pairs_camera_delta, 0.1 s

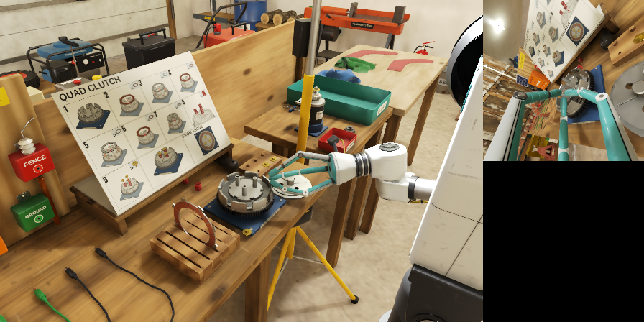R 82 43 876, -99 15 7, 17 83 53, 8, tips 0 -11 199, 8 5 199, -9 6 199. Base. Camera 591, 0 -84 -54

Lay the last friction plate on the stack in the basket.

position x=-20 y=-22 z=-12 grip=+1 thumb thumb_x=+0 thumb_y=+1 thumb_z=+0 index index_x=+2 index_y=+1 index_z=+0 middle middle_x=-1 middle_y=+0 middle_z=+0 | base forward=+0 left=+0 turn_left=+0.0
